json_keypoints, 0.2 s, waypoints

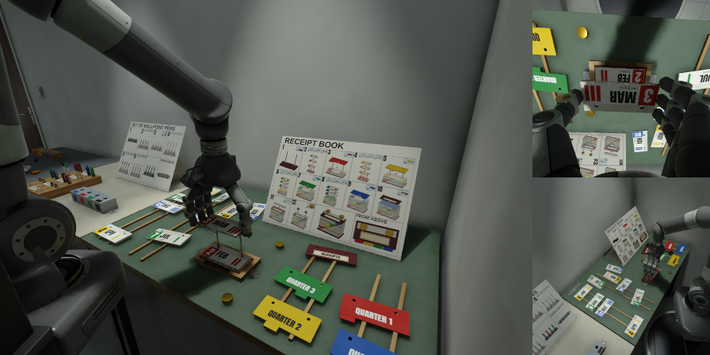R 279 -276 126, 1 0 -100, 47 88 1, 121, tips 0 -75 176, 30 68 178, 0 69 178, -30 69 178. Base. Camera -286 -435 449, 93 7 -35, 7 -100 -3
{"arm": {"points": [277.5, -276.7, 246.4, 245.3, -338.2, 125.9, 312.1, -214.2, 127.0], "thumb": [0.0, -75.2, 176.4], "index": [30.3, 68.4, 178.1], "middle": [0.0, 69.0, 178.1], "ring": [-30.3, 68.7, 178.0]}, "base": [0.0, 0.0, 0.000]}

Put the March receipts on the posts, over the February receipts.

{"arm": {"points": [277.0, -276.5, 242.9, 249.1, -331.6, 122.3, 308.7, -220.9, 123.5], "thumb": [0.0, -66.7, 177.6], "index": [30.3, 64.0, 178.5], "middle": [0.0, 64.1, 178.1], "ring": [-30.3, 64.7, 177.9]}, "base": [0.1, 0.0, 0.000]}
